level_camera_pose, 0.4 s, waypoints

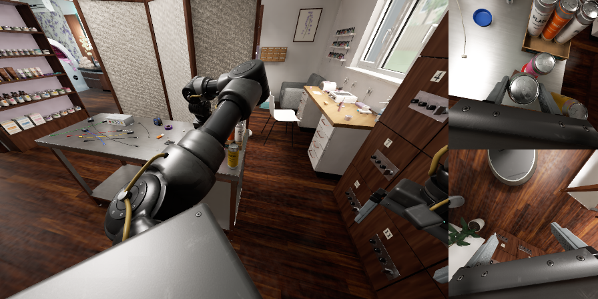R 340 320 135, 0 100 0, -52 0 86, 110. L -81 404 707, 10 90 43, 97 0 -23, 58. Camera 572, 0 58 82, 100 0 0
R585580284500600500448500586110 L480601427510590543597500477058

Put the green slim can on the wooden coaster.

L481602426510590543597500477047
